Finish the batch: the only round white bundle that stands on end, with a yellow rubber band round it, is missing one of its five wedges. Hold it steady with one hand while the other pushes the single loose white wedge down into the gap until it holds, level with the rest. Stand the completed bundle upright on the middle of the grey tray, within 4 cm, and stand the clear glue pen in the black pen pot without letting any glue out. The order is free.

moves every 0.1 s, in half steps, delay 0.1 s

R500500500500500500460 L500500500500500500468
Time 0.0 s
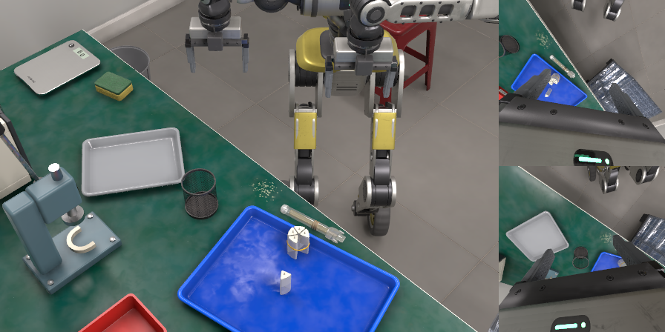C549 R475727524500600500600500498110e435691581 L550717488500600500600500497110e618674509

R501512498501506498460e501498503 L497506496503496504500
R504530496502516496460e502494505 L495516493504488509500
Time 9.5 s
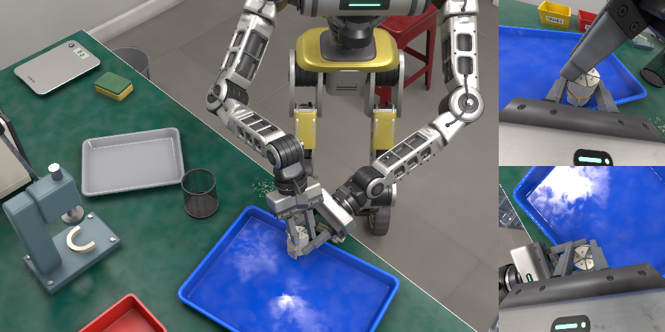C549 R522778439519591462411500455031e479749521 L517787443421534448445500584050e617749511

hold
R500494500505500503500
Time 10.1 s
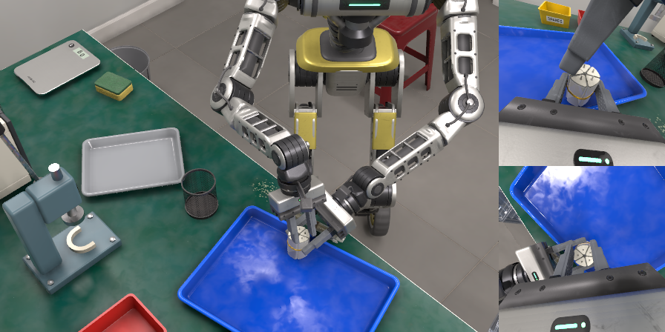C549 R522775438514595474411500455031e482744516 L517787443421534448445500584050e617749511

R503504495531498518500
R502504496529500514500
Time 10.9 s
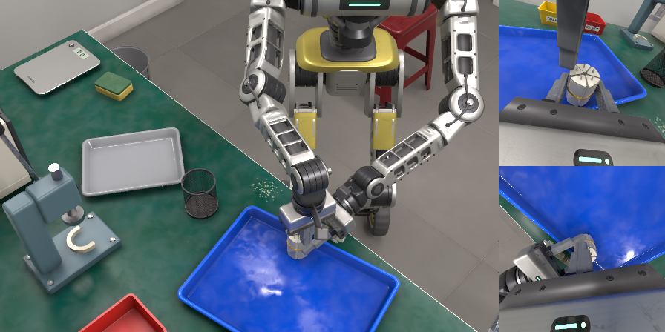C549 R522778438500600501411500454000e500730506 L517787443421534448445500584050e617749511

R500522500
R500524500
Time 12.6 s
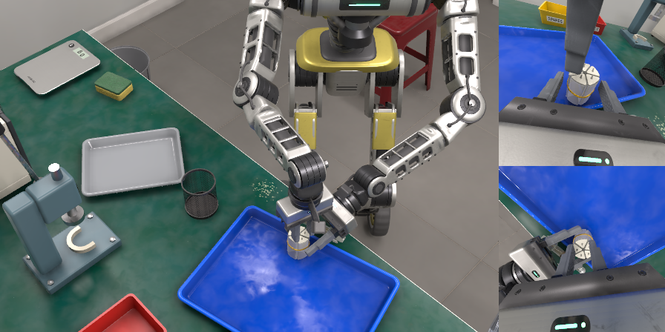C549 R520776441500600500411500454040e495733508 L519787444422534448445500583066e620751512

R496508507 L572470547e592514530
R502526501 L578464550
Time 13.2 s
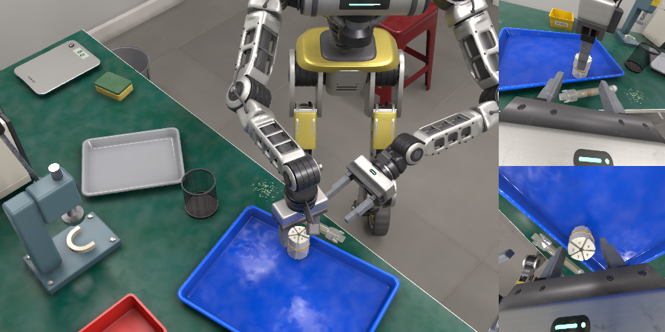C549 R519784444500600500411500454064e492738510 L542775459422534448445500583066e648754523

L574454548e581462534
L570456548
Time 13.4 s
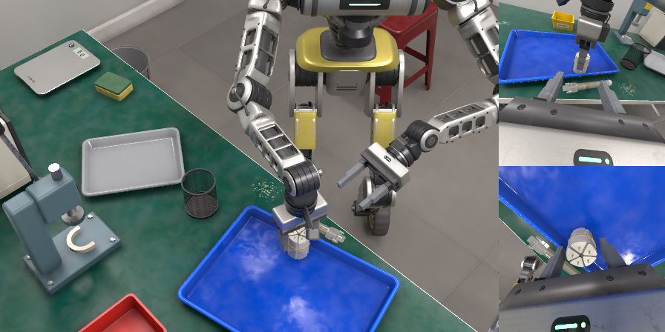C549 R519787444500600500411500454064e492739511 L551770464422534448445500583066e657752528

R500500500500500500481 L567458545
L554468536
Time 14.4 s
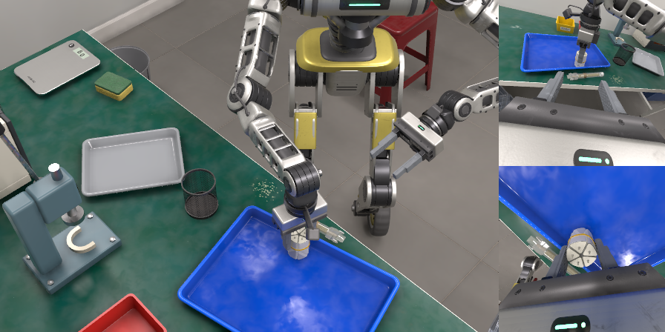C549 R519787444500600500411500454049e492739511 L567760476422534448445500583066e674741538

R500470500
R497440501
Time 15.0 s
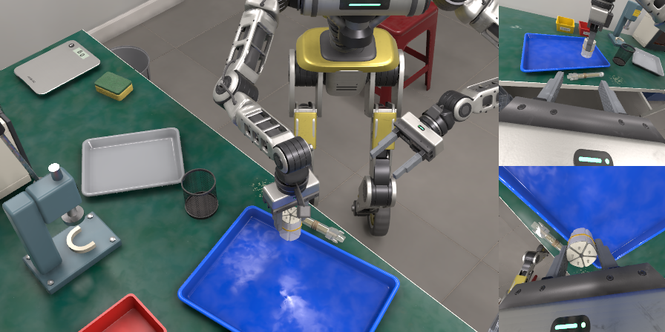C549 R512771448500600499411499454049e485735511 L567759476422534448445500583066e674741538

R412466559e392462547
R412466559e400454553
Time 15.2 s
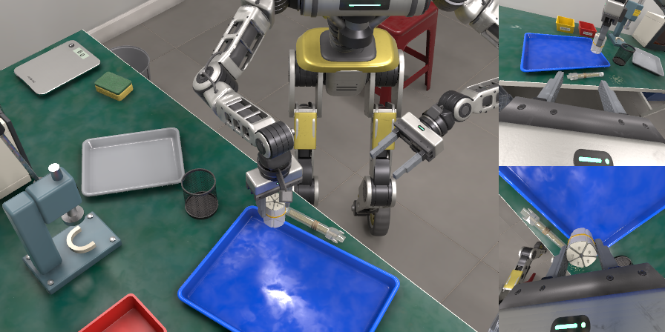C549 R503767454500600499411499454049e473732515 L567760476422534448445500583066e674741538

R412466559e411456558
R411468558e419456564
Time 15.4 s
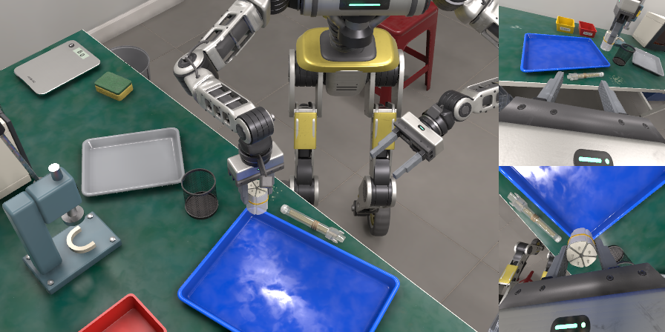C549 R493763461500600499411499454049e462727520 L567760476422534448445500583066e674741538

R410470560e428464569
R410474560 L500500500
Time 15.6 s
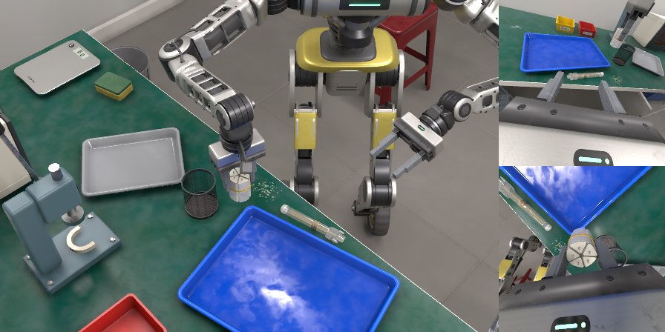C549 R484760467500600500411500454049e453722527 L567760476422534448445500583066e674741538

R410484560
R410492560
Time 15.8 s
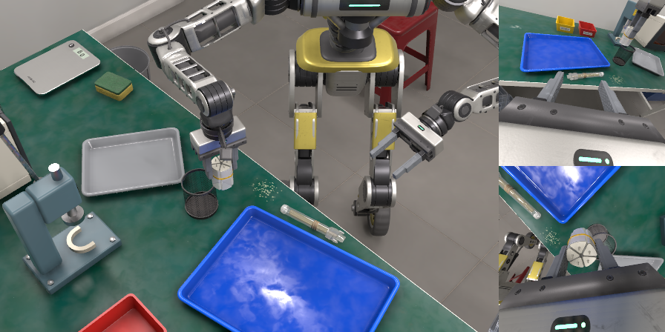C549 R474757474500600500411500454049e446720535 L567760476422534448445500583066e674742537

R409500562
R410506560
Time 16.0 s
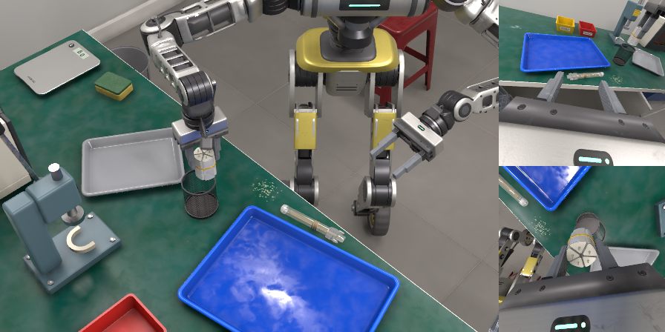C549 R464757480500600500411500454049e441718544 L567760476422534448445500583066e674742537

R410516560
R411524558
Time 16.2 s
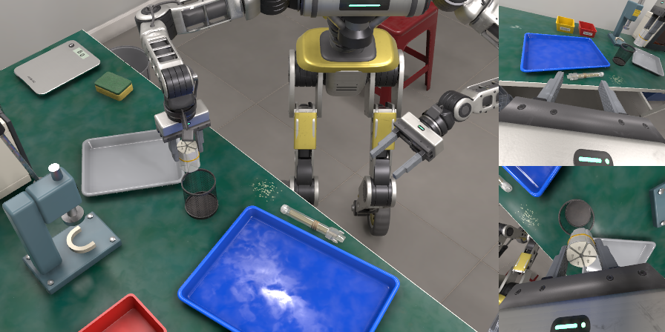C549 R454758487500600500411500454049e436716553 L567760476422534448445500583066e674742537

R412530556
R413534557
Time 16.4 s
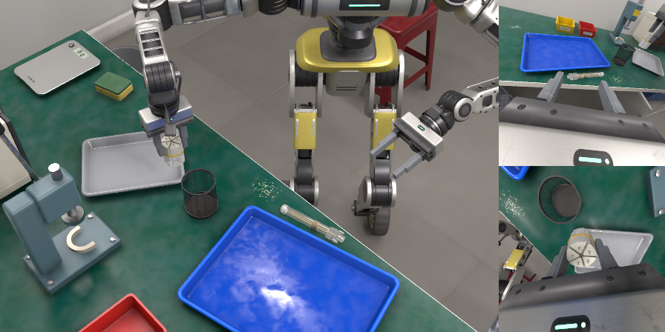C549 R444761493500600500411500454049e434714562 L567760476422534448445500583066e674742537

R413538557
R414540556
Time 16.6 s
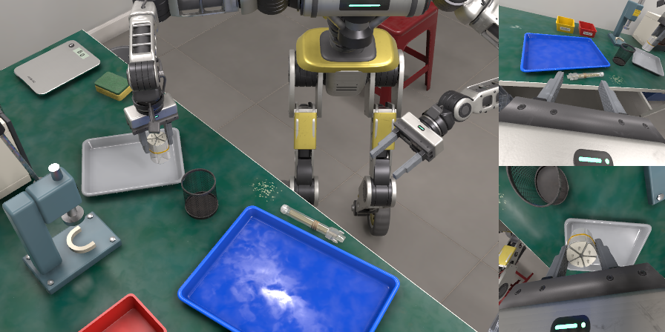C549 R435765500500600500411500454049e433712570 L567760476422534448445500583066e674742537

R415542554
R420546552
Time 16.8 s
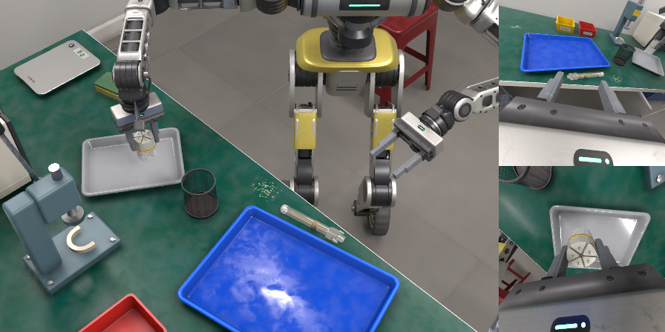C549 R425769506500600500411500454049e432709576 L567760476422534448445500583066e674742537

R445560538
R472572520
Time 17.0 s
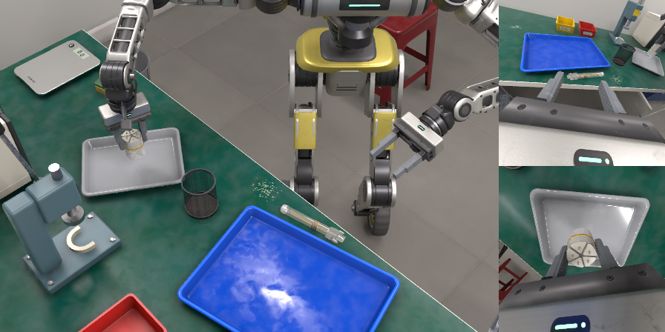C549 R417775511500600500411500454049e432707580 L567760476422534448445500583066e674742537

R490564506
R496544503
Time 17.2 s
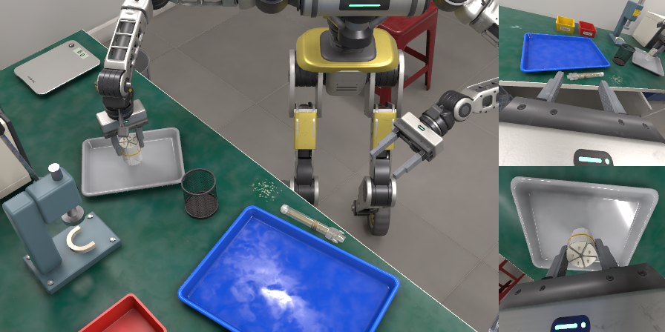C549 R415783513500600501411501454049e432707580 L567760476422534448445500583066e674742537

R500522500
hold
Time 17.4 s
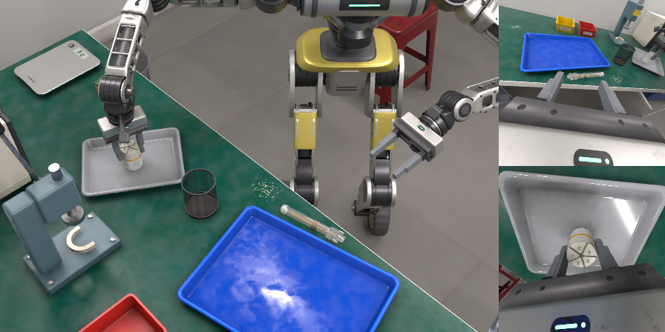C549 R415787513500600500411500454049e432708579 L567760476422534448445500583066e674742537

hold
hold
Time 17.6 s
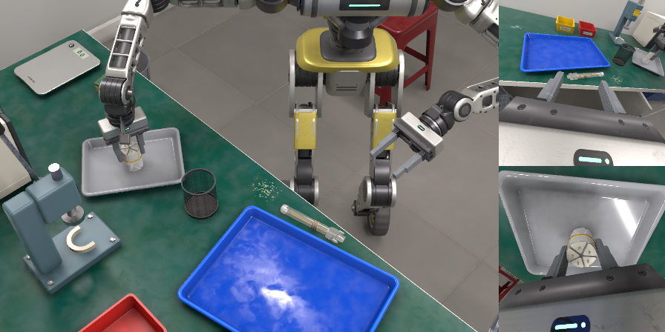C549 R415787513500600500411500454049e432709578 L567760476422534448445500583066e674742537

hold
R500500500500500500517
hold
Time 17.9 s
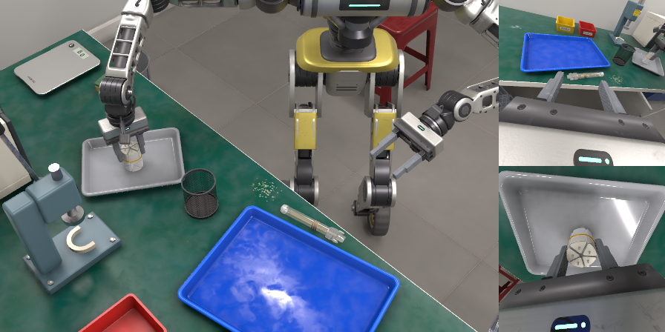C549 R415787512500600500411500454049e432709578 L567760476422534448445500583066e674742537

hold
hold
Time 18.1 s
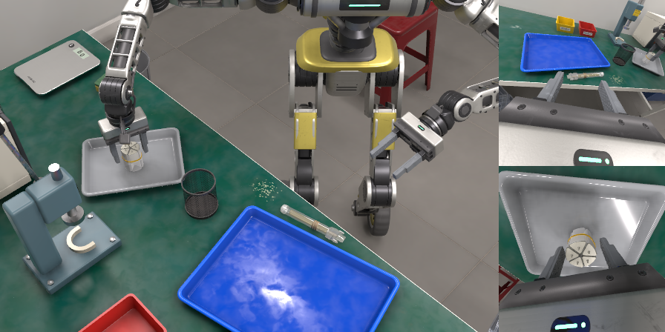C549 R415787513500600500411500454066e432709578 L567760476422534448445500583066e674742537

R500494500
R500470500
R503442499
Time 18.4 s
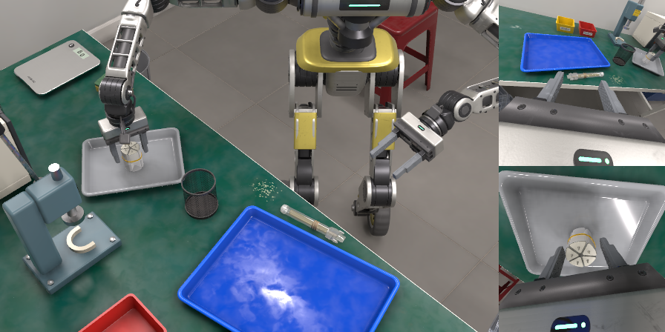C549 R415787513500600500411500454066e432708578 L567760476422534448445500583066e674742537

R516422495502498501500
R534420486503496504500
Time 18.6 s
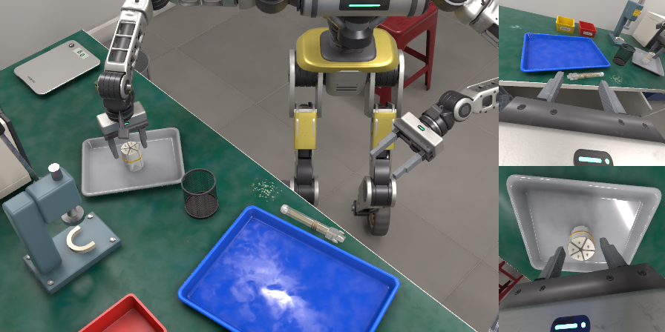C549 R415781512500600500411500454066e432707580 L567760476422534448445500583066e674742537

R561440472504494504500
R582464461506490505500
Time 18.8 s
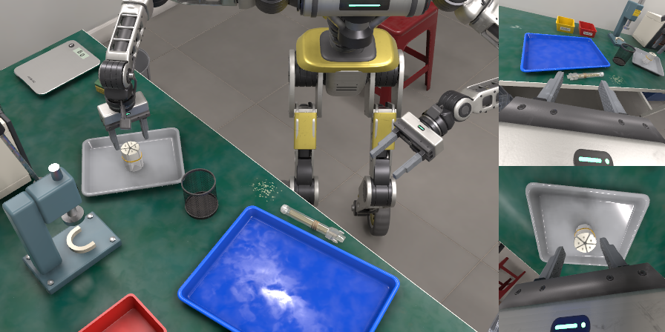C549 R419772511499600501412499452066e432706581 L567760476422534448445500583066e674742537

R594478455508488506500
R596480456508490506500
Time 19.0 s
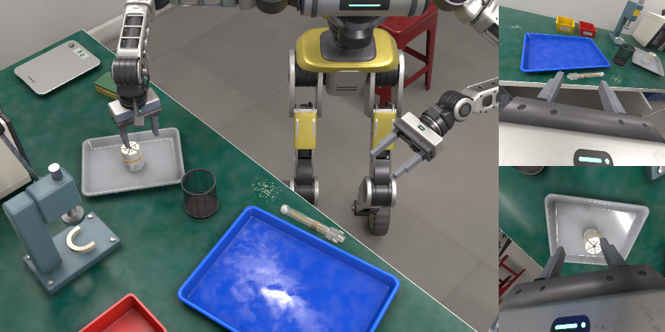C549 R428767507496600503414498449066e432708577 L567760476422534448445500583066e674742537

R596480456508490506500
R595482458509490504500e514532422
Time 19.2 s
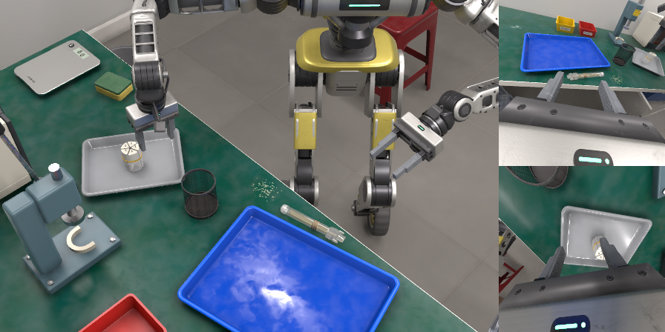C549 R438765502494600506416498446066e433712571 L567760476422534448445500583066e674742537

R596486456508488506500e521528417
R596492456508488506500e530526408
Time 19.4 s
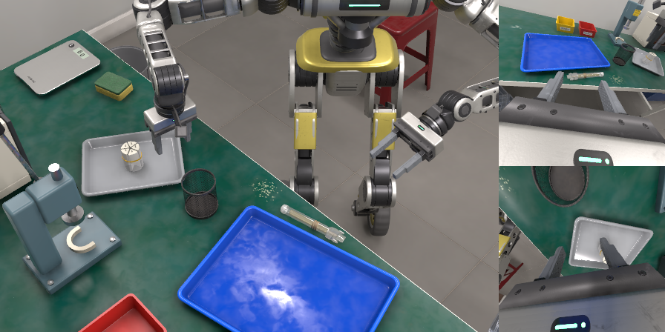C549 R448763497491599509418498443066e434716562 L567760476422534448445500583066e674741538

R597498457508488506500e537520409
R596502456508490506470e543504410
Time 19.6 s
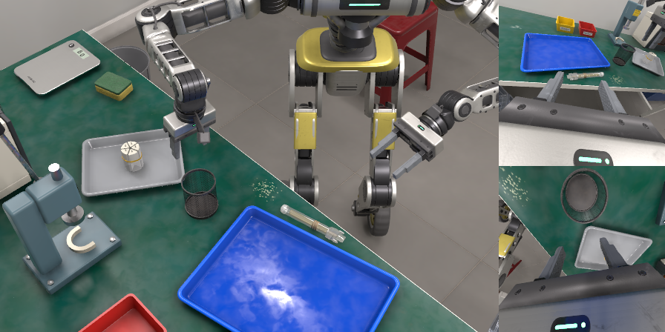C549 R459762493488599511421497439066e437719552 L567760476422534448445500583066e674742538

R596506456508490506500e549490411
R596512456508488506500e554478413
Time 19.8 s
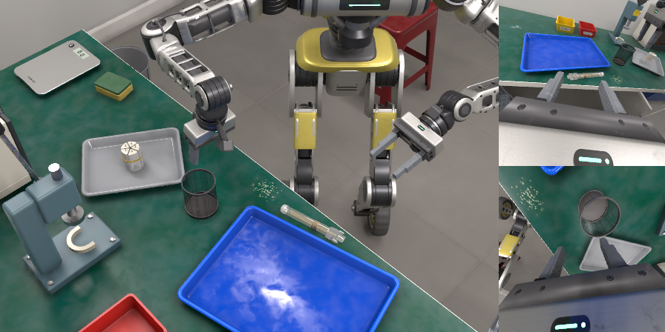C549 R469762488485598514424497436052e442720542 L567759476422534448445500583066e674741538

R596518456508488506500e562474417
R593520457506490505500e568468422
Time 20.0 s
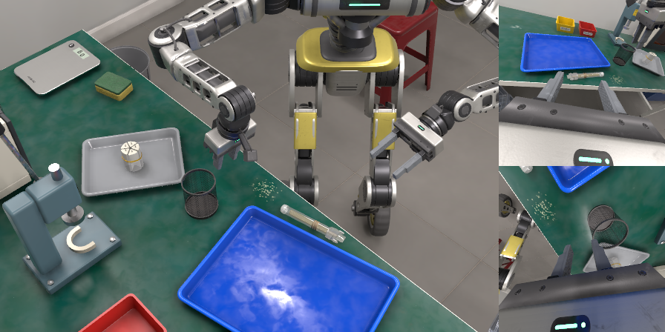C549 R480763483482597516427497432036e448717532 L567760476422534448445500583066e674741538

R593524457506490505500e578464425
R593524457506488505500e587468429
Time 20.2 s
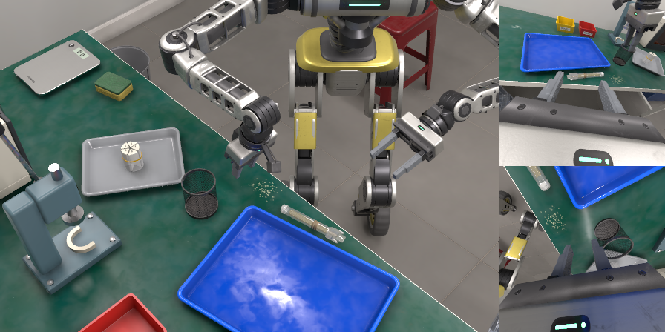C549 R490766478479596518429498429036e456714523 L567760476422534448445500583066e674741538

R593524457506488505500e597488436
R593524457506490505500
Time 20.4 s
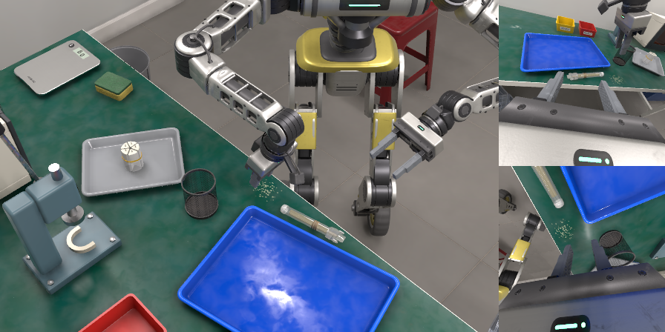C549 R501768473475595520432498426036e465710515 L567760476422534448445500583066e674742537

R595528458506490505500
R593528457506488505500
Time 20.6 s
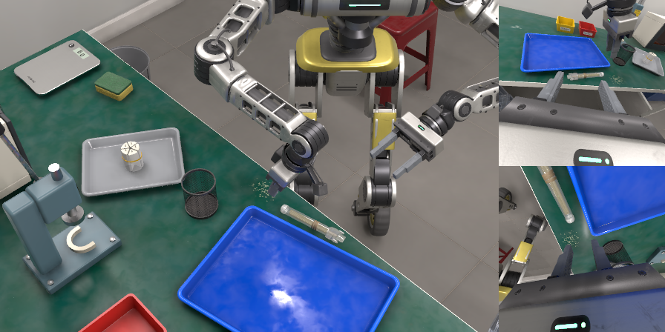C549 R511771469472594521435498424036e477711509 L567760476422534448445500583066e674741537

R589526460506488505500
R581528462506490505500
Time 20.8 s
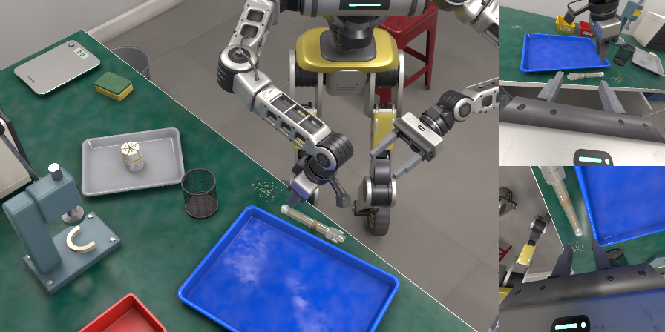C549 R521774464469592523439499421036e490713505 L567760476422534448445500583066e674741538

R555536476504492504500
R525544490
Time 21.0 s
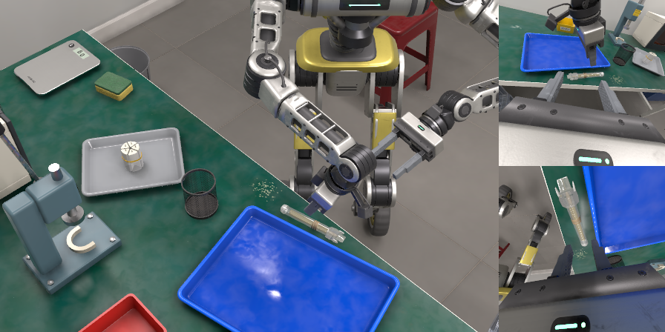C549 R530776460466591524441500419036e505715503 L567760476422534448445500583066e674741538

R504532496
hold
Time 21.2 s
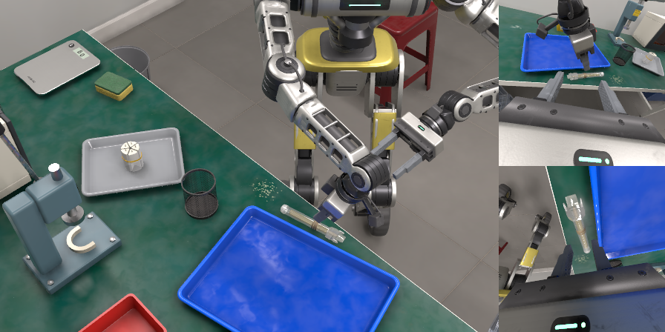C549 R533781458465590525443500418036e512718503 L567760476422534448445500583066e674741537

hold
hold
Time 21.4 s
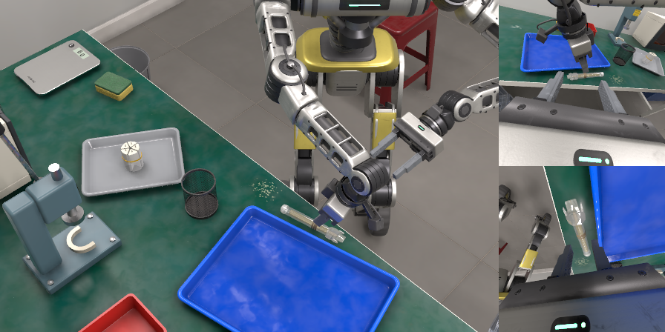C549 R533782458465591524443500418036e513719504 L567760476422534448445500583066e674741538

R496522503500500500497
R493542505
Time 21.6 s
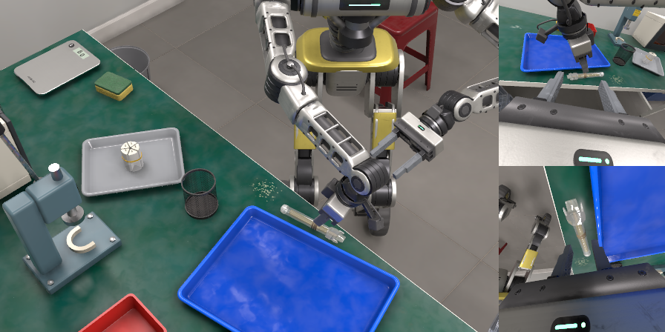C549 R533782458465591524443500418036e513719504 L567760476422534448445500583066e674741538

R493548505
R495542502
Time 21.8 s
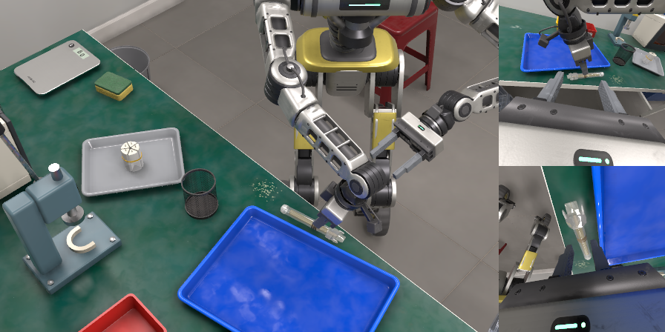C549 R533787459465591524443500418033e513721504 L567760476422534448445500583066e674741538

R498538504
R497532501
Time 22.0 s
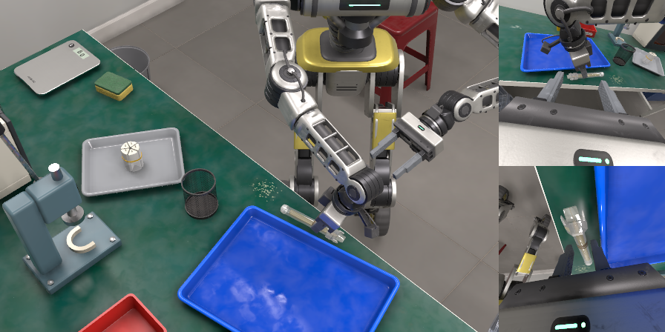C549 R532792459465591524443500418033e513724504 L567760476422534448445500583066e674741538

R499520502
hold
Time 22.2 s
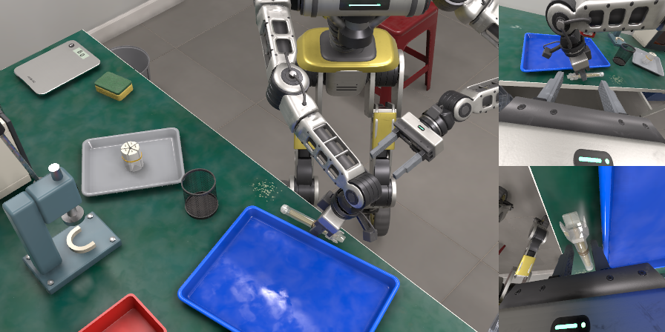C549 R532795459465590524443500418033e514726505 L567760476422534448445500583066e674741537

R502502501500500500484
hold
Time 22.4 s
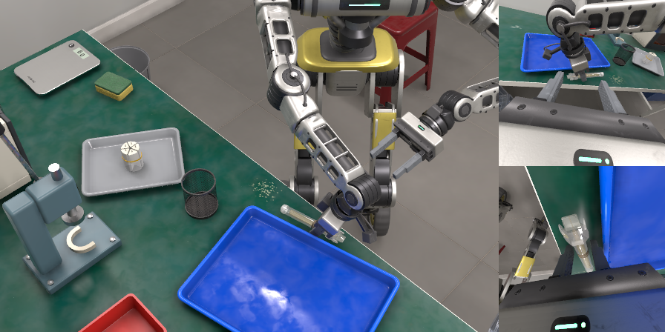C549 R532796459465591524443500418032e515726505 L567760476422534448445500583066e674741537

R500502500
hold
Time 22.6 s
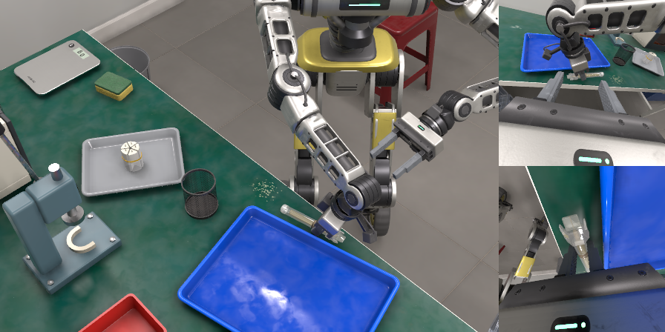C549 R532796459465590524443500418020e515726505 L567760476422534448445500583066e674741538

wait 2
R500474500497500496500
R498444499494500490500
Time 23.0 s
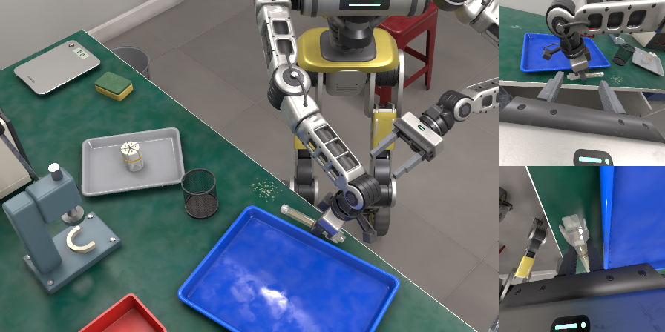C549 R532796459465590524443500418020e515726505 L567760476422534448445500583066e674741538

R487420500490500484500
R472414506486502479500
